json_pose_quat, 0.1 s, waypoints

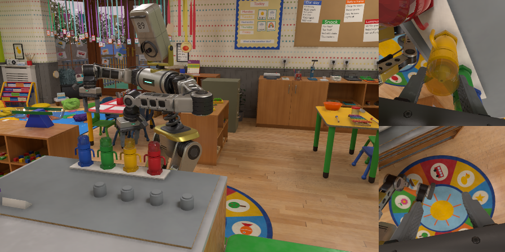R 348 -200 222, 0 0 -100, 50 -86 0, 65. L 331 209 149, -1 -27 -96, 100 -3 0, 51. Base. Camera 857 1361 571, -57 -77 -27, -80 59 0
{"right": {"position": [0.348, -0.200, 0.222], "rotation": [0.000, -0.966, -0.260, -0.002], "gripper": 0.065}, "left": {"position": [0.331, 0.209, 0.149], "rotation": [0.097, 0.711, 0.689, -0.098], "gripper": 0.051}, "base": [0.000, 0.000, 0.000]}

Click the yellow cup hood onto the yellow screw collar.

{"right": {"rotation": [0.000, -0.965, -0.261, 0.000]}, "left": {"position": [0.331, 0.210, 0.133], "rotation": [0.097, 0.711, 0.690, -0.098], "gripper": 0.041}}
